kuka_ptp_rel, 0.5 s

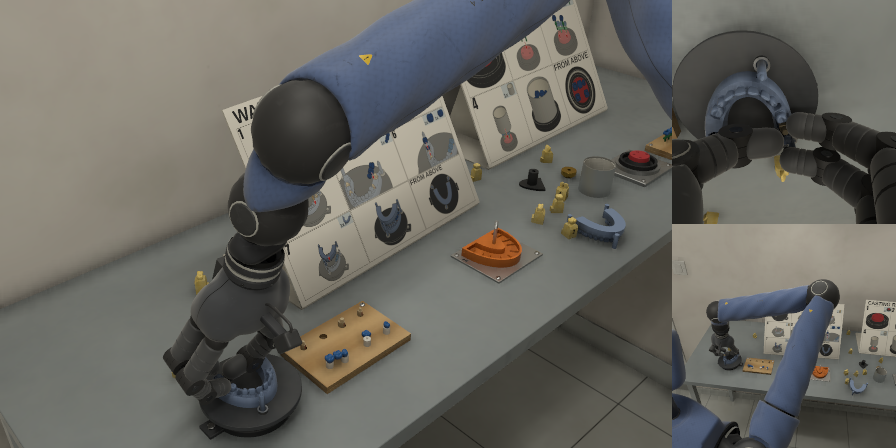R joints 123 8 -100 120 -64 9 103, 574 197 54, 22 19 -96, -22 96 14, 0, tips 0 -12 159, 15 11 161, -15 8 159. Torso joints 461. Base. Camera -38 364 658, 75 -39 -54, -47 -88 -1

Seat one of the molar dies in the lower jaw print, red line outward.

GRIP(5.1)
SET_thumb({thumb_x 0.0, thumb_y -5.6, thumb_z 1.1})
SET_index({index_x 0.0, index_y 5.8, index_z 1.4})
SET_middle({middle_x 0.0, middle_y 4.1, middle_z 0.2})
